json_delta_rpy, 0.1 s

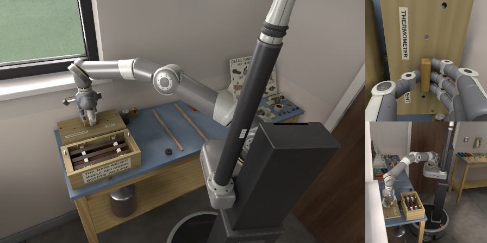R 435 673 94, 4 1 -100, 92 39 4, 14, tips 0 -21 175, 30 16 178, 0 16 178, -30 16 178. Base. Camera -500 416 866, 75 -17 -63, -13 -99 11

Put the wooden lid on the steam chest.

{"arm": {"position": {"x": -5.9, "y": -2.1, "z": 20.0}, "grip": 0.00}}
